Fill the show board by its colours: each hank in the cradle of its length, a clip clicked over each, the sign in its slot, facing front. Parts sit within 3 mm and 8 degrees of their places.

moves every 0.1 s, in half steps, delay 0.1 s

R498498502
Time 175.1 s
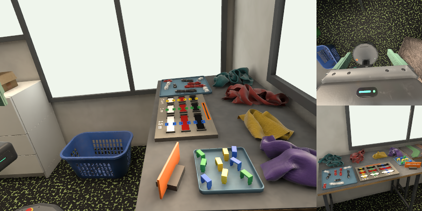C524 R395534348500600500477500403110e320447394

B502502501
B507506502
R502500502 B513511503
B520517505
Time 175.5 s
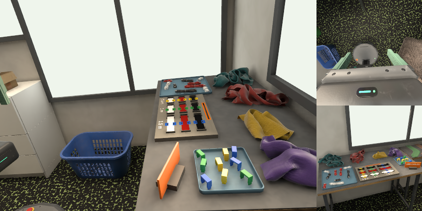C524 R396534349500600500477500403110e322447395

B526523508
B532528509
R502500502 B537532510
B541536512
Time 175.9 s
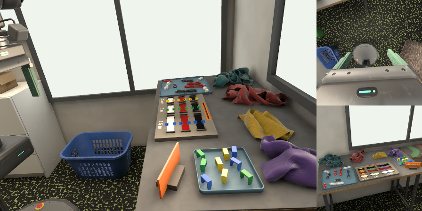C524 R410534358500600500479500402110e335447403

B545539513
B548541514
B550543514
B551545515
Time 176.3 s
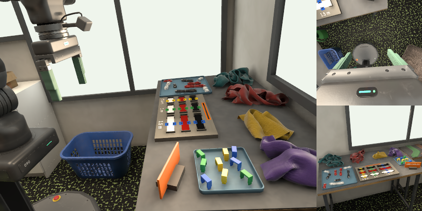C524 R439534378500600500484500401110e358447417

B551545515
B551545514
B549543514
B547541514
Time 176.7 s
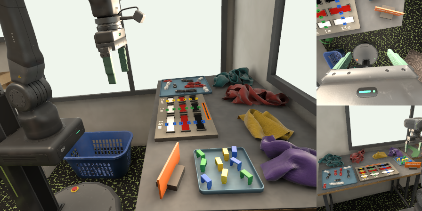C524 R464534396500600500488500401110e384447435

B544539513
B541536511
B536532510
B531527509
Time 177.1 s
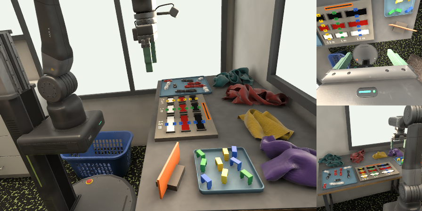C524 R490534419500600500492500400110e406447451

B526522508
B520516506
B513511504
B506506501
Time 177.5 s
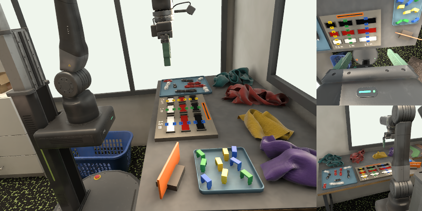C524 R501534429500600500494500400110e419447462

hold
hold
hold
hold
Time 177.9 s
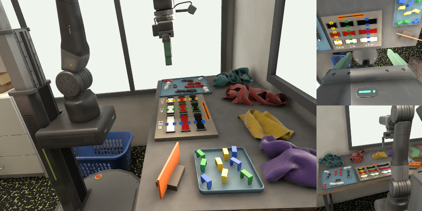C524 R502534430500600500494500400110e421447463

hold
hold
R500500506500500500460
R502504518500500500460
R508512541500502500460
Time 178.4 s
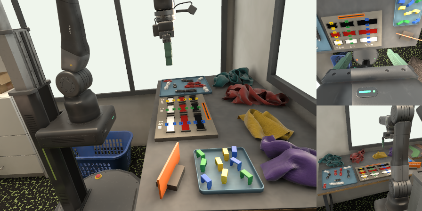C524 R502534430500600500494500400110e421447463

R513522562500504500460
R514534578500504500460
R518542583500502500460
R518546585500502500500
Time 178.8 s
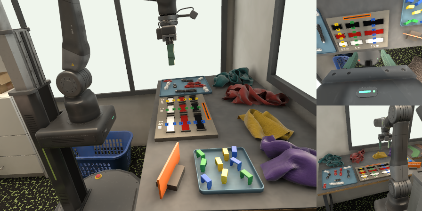C524 R505538440500600500492500400070e422447466

R518548585501504498500
R518548585
R518548585
R518548585502502501500
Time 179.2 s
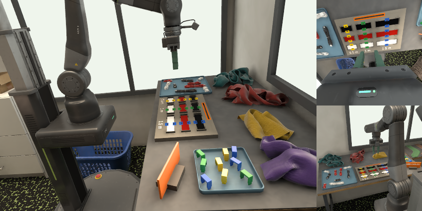C524 R510550462500600500490500401030e428449471

R518548585502504501500
R519548586501504498500
R518548585501504498500
R518548585
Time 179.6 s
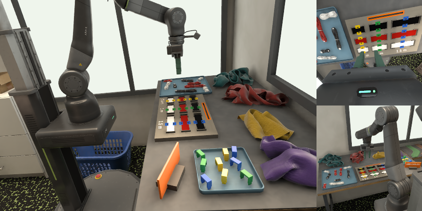C524 R514561481500600500487500401030e437452478

R518548583500502500500
R518548583501504498500
R518548583503504499500
R517546581
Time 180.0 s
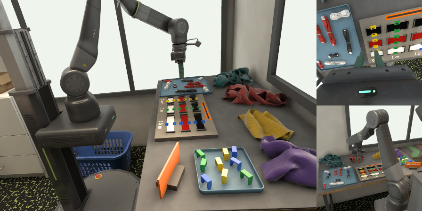C524 R519572500500600499485499401030e446458488

R515546576500502500500
R512544566501504498500
R512538555
R507528539
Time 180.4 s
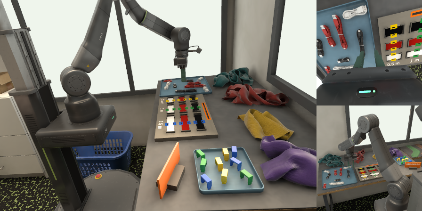C524 R522583517500600499482499402030e453465498

R504520525502502501500
R501510513
R500504506
hold
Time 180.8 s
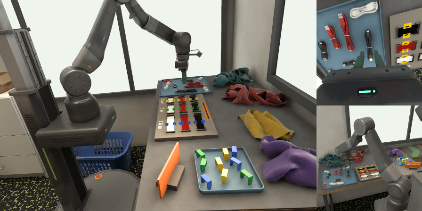C524 R524588524500600500481500402030e457469503

hold
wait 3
R497496497
hold
hold
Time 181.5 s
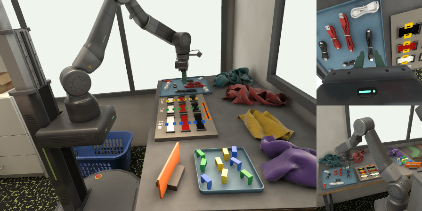C524 R524588524500600500481500402030e457469503

hold
R499508497
R500520496
R500534494
R500542496
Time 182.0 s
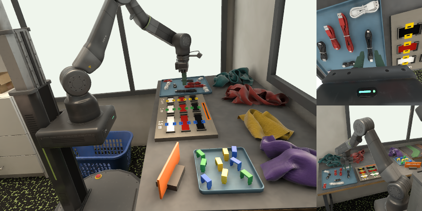C524 R524590524500600500481500402030e458470503

R499540497
R497530497500498500470
R497516497
R499506497
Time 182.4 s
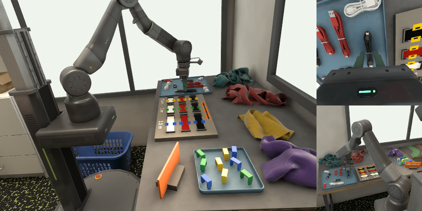C524 R524599523500600500482500402030e462474505

R498500499
hold
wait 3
R499484497
R498468495501498498500
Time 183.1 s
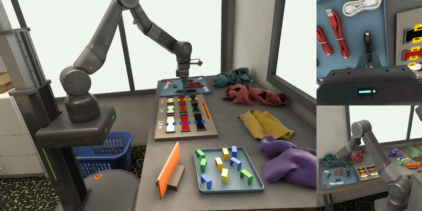C524 R524600523500600500482500402018e462475506

R498454482501488498500
R498448465500478500500
R500456447500470500500
R501472432500466500500
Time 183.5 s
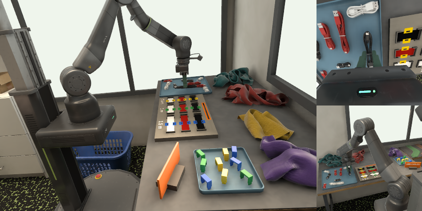C524 R524593521500600500488500401018e458470501

R502488426498466499500
R500496425498464499500
R499498427500464500500
R500498425500464500500
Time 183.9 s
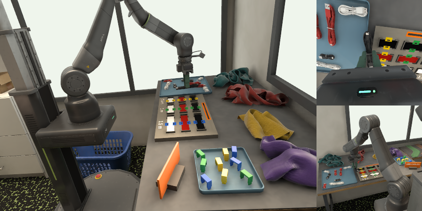C524 R525588506501600500514500401018e457466493

R500498425498464499500
R500498425498464499500
R499498427500464500500
R500498425500464500500
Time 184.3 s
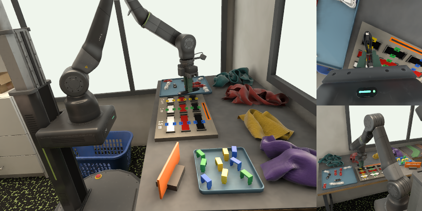C524 R525588488500600500544500410018e458465485

R500498425498464499500
R499498427497464501500
R499500427499464502500
R500500425500464500500
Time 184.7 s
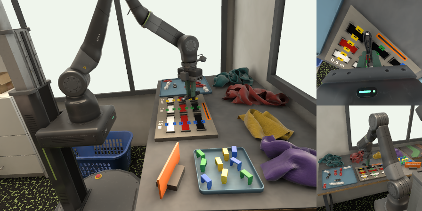C524 R525588471500600500567500426018e459464478

R500498425500464500500
R501498428498464499500
R501500428498464499500
R501498428500464500500
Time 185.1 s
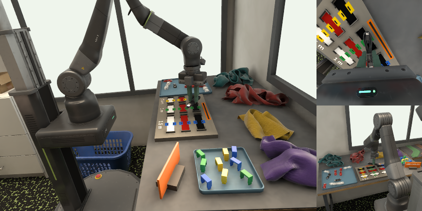C524 R526588457500600500583500444018e460465469

R500500430500464500500
R499504434498464499500
R498508442498466499500
R498510452500468500500
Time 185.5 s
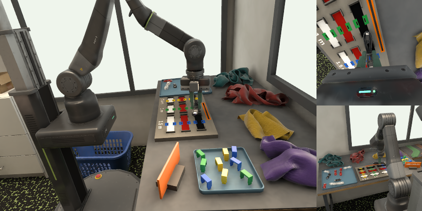C524 R526588439500600500596500473018e462466462

R500508466500474500500
R499506478500482500500
R499504487498490499500
hold
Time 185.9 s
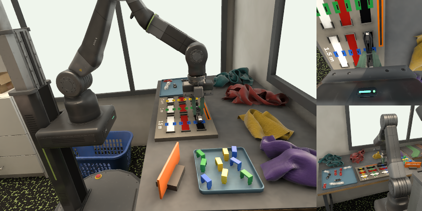C524 R526590431500600500600500493018e464468457

hold
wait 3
R499500502
hold
hold
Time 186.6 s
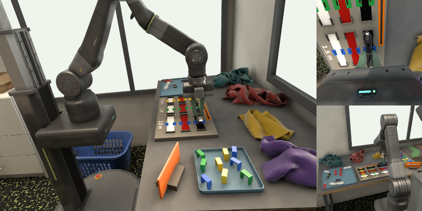C524 R526591430500600499600500494018e464468457

R497498501
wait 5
R499506497
R499512497502498501500
R501514498
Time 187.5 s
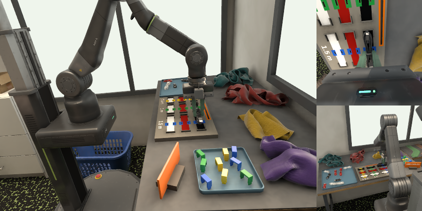C524 R526592430500600500600500494018e465469457

R501512498
R499510497499500497500
R498510499
R497510501500500500500
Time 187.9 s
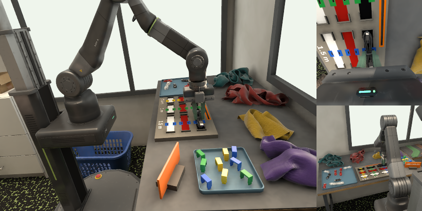C524 R527595430500600500600500495018e466470456

R499508502500500500512
R500504500
R497502501
hold
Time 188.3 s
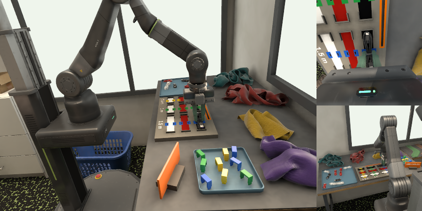C524 R527597430500600500600500495018e468471456

R497500501
hold
hold
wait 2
R497484501
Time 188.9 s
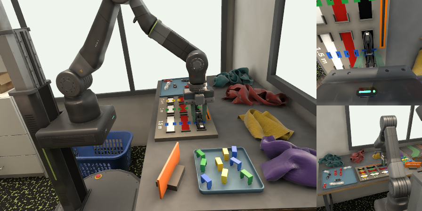C524 R527597430500600500600500495030e468471456

R499470504500498500500
R501458520500490500500
R504456542500480500500
R508466571500470500500
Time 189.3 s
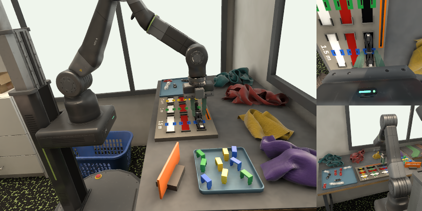C524 R527590433500600500600500500030e465469458

R509480593500464500500
R511492604500464500500
R512498607500464500500
R512498607500464500500
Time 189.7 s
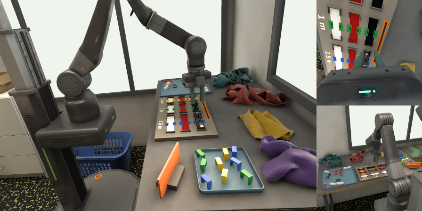C524 R529587450500600500597500523030e462466467

R511498604502464501500
R511500604502462501500
R511500604500462500500
R510498606500464500500
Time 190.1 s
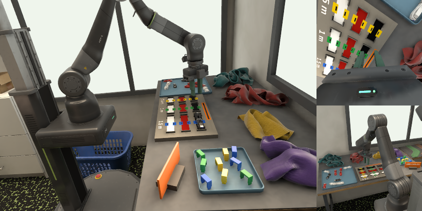C524 R532587477500600500585500553030e462467479

R512498607503464499500
R513498605503464499500
R511498604500464500500
R511498604500462500500
